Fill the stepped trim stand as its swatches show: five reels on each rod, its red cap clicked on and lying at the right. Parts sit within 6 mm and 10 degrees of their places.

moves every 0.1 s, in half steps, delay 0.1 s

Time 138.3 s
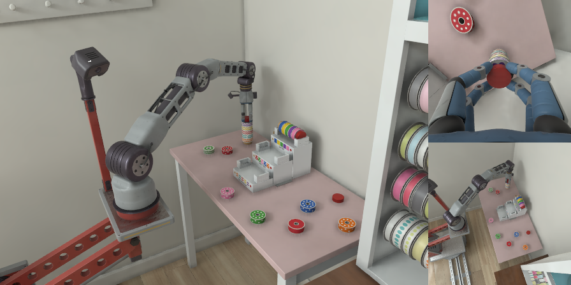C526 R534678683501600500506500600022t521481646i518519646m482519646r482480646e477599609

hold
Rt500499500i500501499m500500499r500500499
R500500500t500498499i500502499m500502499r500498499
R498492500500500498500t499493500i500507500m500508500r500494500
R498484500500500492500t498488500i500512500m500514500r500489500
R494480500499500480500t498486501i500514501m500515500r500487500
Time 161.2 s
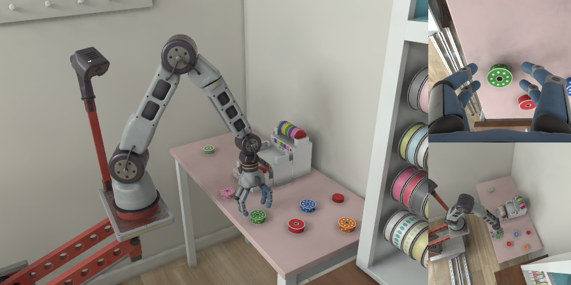C526 R529702529506599487589501545076t518454647i518546646m482546647r482454647e474560536

hold
R500516500t500502500i500498500m500498500r500501500
R500532500498500500500t500505500i500495500m500495500r500505500
R498534500t500508500i500491500m500492500r500508500
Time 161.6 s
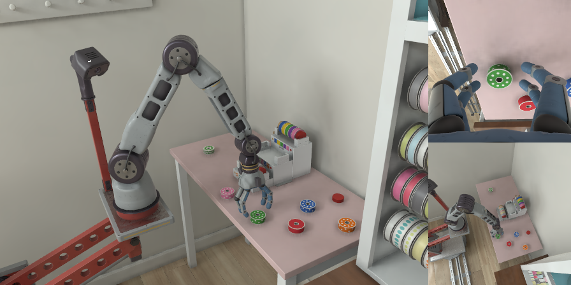C526 R529704528506599487589500545074t518455647i518545646m482545647r482454647e475560536

R498522502t500510500i500489500m500489500r500511500
R500512500t500511500i500488500m500488500r500512500
Rt500512500i500488500m500488500r500512500
Rt500512500i500488500m500492500r500508500
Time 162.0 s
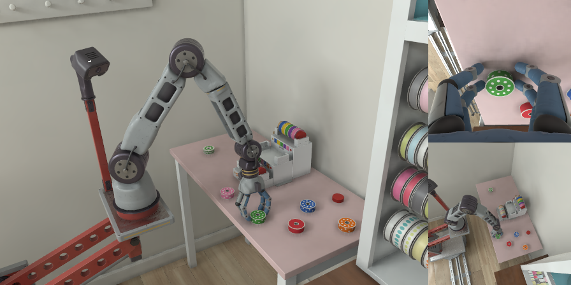C526 R529709529506599486589501545047t518469647i518531647m482534647r482465647e479563536

R500496500t500511500i500488500m500501500r500499500
R500478500t500501500i500498500m500495499r500505499
R500456504t500503498i500493497m500486497r500514497
R503426514t500508496i500486494m500476494r500524494
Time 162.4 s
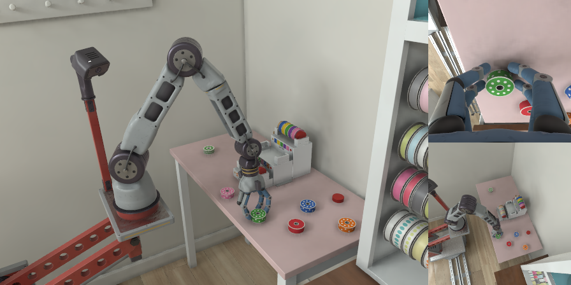C526 R529704529506599486589501545031t518476646i518523646m482534647r482466647e476561536

R505408526t500514494i500479491m500470491r500530491
R508404546i500484494m500471491
R512414565t500505498i500492497
R515426583i500499500
